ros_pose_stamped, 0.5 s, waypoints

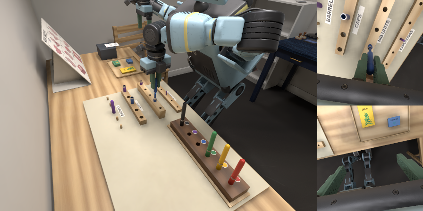R 340 -208 244, 0 0 -100, 0 -100 0, 110. L 472 189 140, 0 -1 -100, -99 -13 0, 13. Base. Camera 759 741 534, -38 -68 -63, -88 47 2
right_pose: {position: {x: 0.3398, y: -0.2076, z: 0.2443}, orientation: {x: -1.000, y: 0.000, z: 0.000, w: 0.000}}
right_gripper: {position: 0.1100}
left_pose: {position: {x: 0.4720, y: 0.1893, z: 0.1396}, orientation: {x: 0.752, y: -0.659, z: 0.002, w: 0.003}}
left_gripper: {position: 0.0134}
base: {forward: 0.0000, left: 0.0000, turn_left: 0.000}

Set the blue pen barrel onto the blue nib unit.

right_pose: {position: {x: 0.3399, y: -0.2075, z: 0.2442}, orientation: {x: -1.000, y: 0.000, z: 0.000, w: 0.000}}
left_pose: {position: {x: 0.4724, y: 0.1884, z: 0.1179}, orientation: {x: 0.786, y: -0.619, z: 0.003, w: 0.003}}
left_gripper: {position: 0.0000}
base: {forward: -0.0001, left: 0.0001, turn_left: 0.000}
